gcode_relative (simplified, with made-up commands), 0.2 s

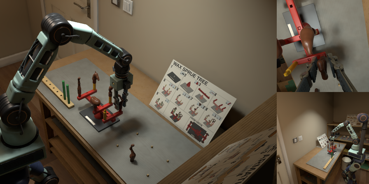R 518 15 159, 1 -1 -100, 99 15 0, 31. Base. Camera -68 -945 1164, 45 63 -63, 85 -53 8

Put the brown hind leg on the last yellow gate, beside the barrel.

G91 G1 X0.1 Y0.0 Z10.0
